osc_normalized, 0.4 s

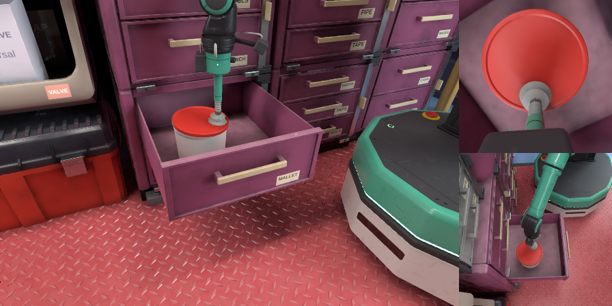R 570 -296 96, 1 -1 -100, -41 -91 1, 40. Camera 796 279 440, -33 -75 -57, -92 40 2

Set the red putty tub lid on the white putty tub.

[0.037, -0.020, 0.017, -0.036, -0.052, 0.000, -1.00]
